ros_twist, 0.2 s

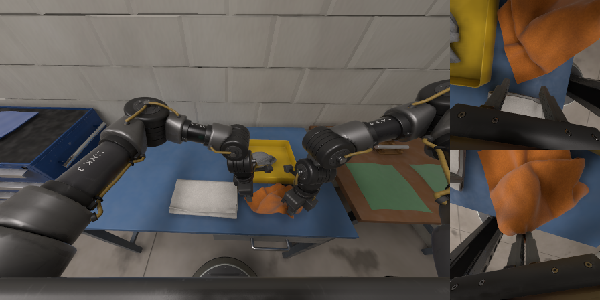R 326 -240 973, -15 1 -99, 49 -87 -8, 5. L 416 -103 940, 0 -25 -97, -99 11 -3, 56. Base. Head 0 48. Camera 129 -1 1514, 67 0 -74, 0 -100 0

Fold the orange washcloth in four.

right_twist: {linear: {x: -0.001, y: -0.008, z: 0.015}, angular: {x: 0.01, y: 0.02, z: 0.02}}
right_gripper: {position: 0.004}
left_twist: {linear: {x: 0.000, y: -0.011, z: 0.000}, angular: {x: 0.00, y: 0.00, z: 0.00}}
left_gripper: {position: 0.056}
cmd_vel: {linear: {x: 0.000, y: 0.000}, angular: {z: 0.00}}
head: {pan: 0.00, tilt: 0.00}
